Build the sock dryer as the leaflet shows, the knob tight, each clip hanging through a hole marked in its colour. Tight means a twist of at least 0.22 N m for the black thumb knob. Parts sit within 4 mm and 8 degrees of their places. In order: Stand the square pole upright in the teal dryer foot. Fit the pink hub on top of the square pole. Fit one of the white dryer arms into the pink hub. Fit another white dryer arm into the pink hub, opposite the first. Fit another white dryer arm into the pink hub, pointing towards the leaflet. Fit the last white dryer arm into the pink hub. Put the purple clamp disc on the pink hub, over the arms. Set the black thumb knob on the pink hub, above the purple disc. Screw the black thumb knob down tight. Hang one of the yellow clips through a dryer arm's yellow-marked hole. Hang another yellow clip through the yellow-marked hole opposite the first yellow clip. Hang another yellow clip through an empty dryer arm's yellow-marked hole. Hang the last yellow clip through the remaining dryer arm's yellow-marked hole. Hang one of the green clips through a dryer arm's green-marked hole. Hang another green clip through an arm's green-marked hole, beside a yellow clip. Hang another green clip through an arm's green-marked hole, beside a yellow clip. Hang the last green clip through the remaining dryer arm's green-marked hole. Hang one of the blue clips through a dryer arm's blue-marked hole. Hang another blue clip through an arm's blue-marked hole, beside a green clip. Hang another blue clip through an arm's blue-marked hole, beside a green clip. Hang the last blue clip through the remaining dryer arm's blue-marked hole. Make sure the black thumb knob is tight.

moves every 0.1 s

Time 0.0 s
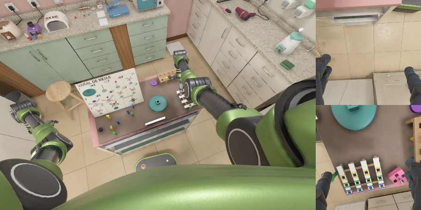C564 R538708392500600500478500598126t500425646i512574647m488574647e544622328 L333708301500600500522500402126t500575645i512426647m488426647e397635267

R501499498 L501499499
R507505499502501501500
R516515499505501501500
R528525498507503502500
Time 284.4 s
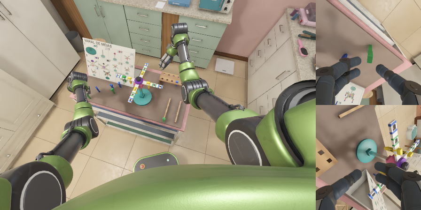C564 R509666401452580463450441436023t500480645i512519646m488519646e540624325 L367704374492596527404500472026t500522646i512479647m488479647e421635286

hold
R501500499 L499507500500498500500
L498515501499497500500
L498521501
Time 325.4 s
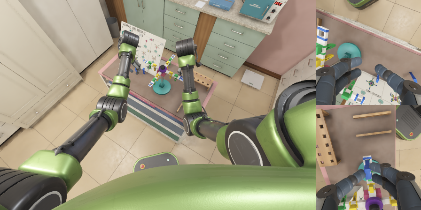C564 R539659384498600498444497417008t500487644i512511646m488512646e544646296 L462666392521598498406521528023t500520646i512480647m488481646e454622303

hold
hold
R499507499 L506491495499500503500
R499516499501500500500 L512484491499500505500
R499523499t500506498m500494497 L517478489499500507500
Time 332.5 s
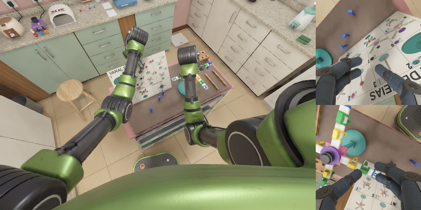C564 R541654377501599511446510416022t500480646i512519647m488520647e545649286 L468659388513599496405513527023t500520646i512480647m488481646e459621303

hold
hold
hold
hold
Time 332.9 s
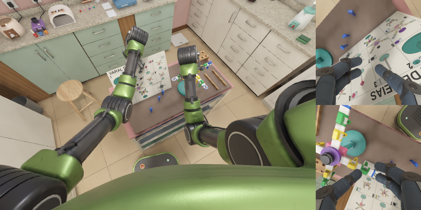C564 R541655378501599511446509416022t500480646i512519647m488520647e544649287 L467658388513599496405513527023t500520646i512480647m488481646e458621303

hold
hold
hold
hold
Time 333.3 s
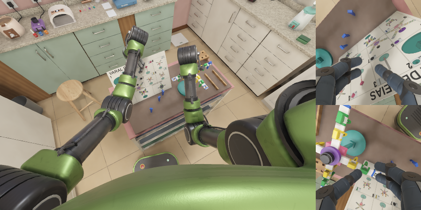C564 R541654378501599511446510416022t500480646i512519647m488520647e545649287 L467658388513599496405513527023t500520646i512480647m488481646e459621303

hold
R495511486503499499500t500498500i500502500m500501500
R490522472507498499500
R485533456511497499500
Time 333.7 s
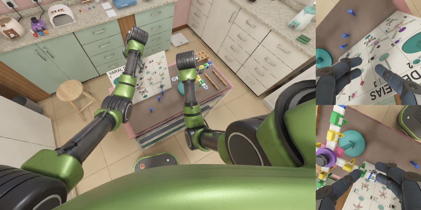C564 R539659373501599514447513416025t500478646i512521647m488520647e545651281 L467659388513599496405513527023t500520646i512480647m488481646e459621303

R484535446513495499500m500501500
R486534440515493500500
R488531436515491501500
R489528434515489504500
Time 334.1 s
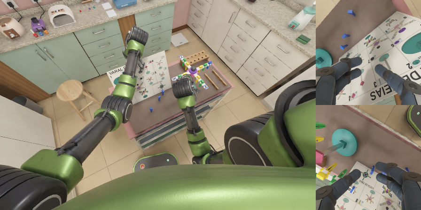C564 R535669356500595530453527416026t500478646i512521647m488521647e553654253 L467658389513599496405513527023t500520646i512480647m488481646e459621304

R488527435514488506500
R485534448510488510500
R480543465505488512500
R476549492499491513500
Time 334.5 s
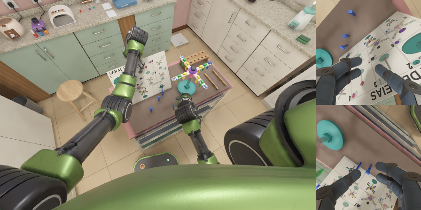C564 R529681341486591539462532413026t500478646i512521647m488521647e565648227 L467658389513599496405513527023t500520646i512480647m488481646e458621304

R472550515494494511500
R466545532491496509500
R459538538489495507500
R450530532488492506500
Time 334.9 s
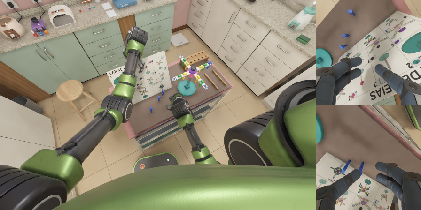C564 R518695349475592529464519409026t500478646i512521647m488521647e560651235 L467659389513599496405513527023t500520646i512480647m488481646e459621304

R442523521488488505500
R437518504490487505500
R436514492491487505500
R442513484492491507500
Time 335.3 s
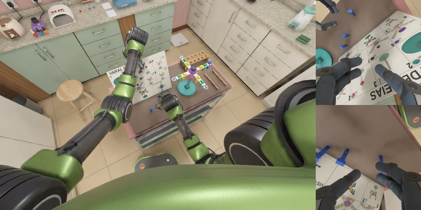C564 R499702351467593515476507403026t500478646i512521647m488521647e555654249 L467658389513599496405513527023t500520646i512480647m488481646e459621303

R452511483493496508500
R469508486495499507500
R483504492
hold
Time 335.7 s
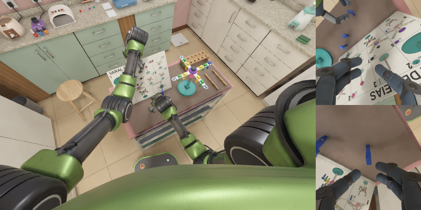C564 R489704347461592509478500402026t500478646i512521647m488521647e554654252 L467659389513599496405513527023t500520646i512480647m488481646e459621303

hold
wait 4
R501500499
hold
hold
